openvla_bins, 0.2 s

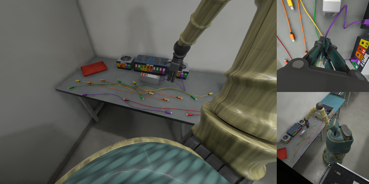R 243 -96 690, -1 69 72, 56 -59 58, 3. Base. Head -27 46. Camera 527, 0 -69 -72

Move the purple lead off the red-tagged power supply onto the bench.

135 154 126 128 110 108 0 128 128 128 128 128
